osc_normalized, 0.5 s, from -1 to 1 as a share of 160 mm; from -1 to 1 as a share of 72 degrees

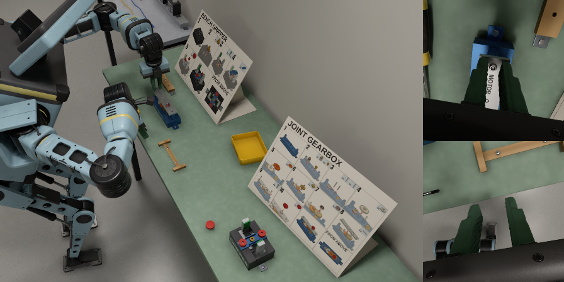R 422 -195 112, 29 4 -96, 16 -99 1, 29. L 527 76 85, 0 1 -100, 99 12 0, 14. Base. Camera 358 -1254 1184, 20 65 -74, 96 -29 0

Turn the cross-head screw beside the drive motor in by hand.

[0.000, 0.000, 0.000, 0.000, 0.000, 0.000, 0.48, 0.001, 0.000, 0.000, 0.002, 0.006, 0.004, 0.99, 0.000, 0.000, 0.000]
